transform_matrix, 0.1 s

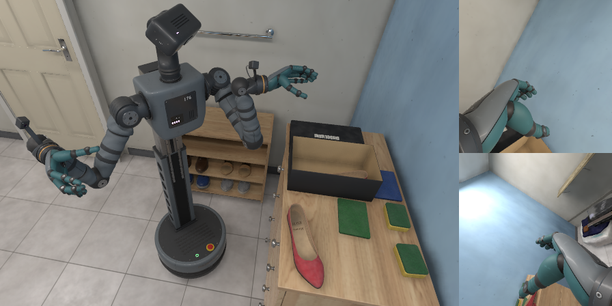R 308 -366 331, 60 79 12, 80 -60 -7, 96, tips 15 -12 123, 21 106 124, 4 106 125, -13 107 122, -28 104 102. L 394 327 378, 84 50 -21, 42 -85 -33, 78, tips 15 -1 125, 21 -93 125, 4 -94 125, -12 -95 122, -27 -96 107. Camera 930 -360 855, -60 42 -69, 57 82 1
right matrix: -0.018 0.800 0.600 0.308 -0.135 -0.596 0.791 -0.366 0.991 -0.066 0.119 0.331; gripper: 0.096; thumb: 0.015 -0.012 0.123; index: 0.021 0.106 0.124; middle: 0.004 0.106 0.125; ring: -0.013 0.107 0.122; little: -0.028 0.104 0.102
left matrix: 0.342 0.420 0.840 0.394 -0.189 -0.845 0.499 0.327 0.920 -0.330 -0.210 0.378; gripper: 0.078; thumb: 0.015 -0.001 0.125; index: 0.021 -0.093 0.125; middle: 0.004 -0.094 0.125; ring: -0.012 -0.095 0.122; little: -0.027 -0.096 0.107

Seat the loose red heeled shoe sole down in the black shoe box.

right matrix: -0.019 0.800 0.599 0.308 -0.134 -0.596 0.792 -0.365 0.991 -0.065 0.119 0.330
left matrix: 0.455 0.301 0.838 0.426 -0.215 -0.876 0.432 0.301 0.864 -0.377 -0.334 0.348; gripper: 0.080; thumb: 0.015 0.001 0.125; ring: -0.013 -0.095 0.122
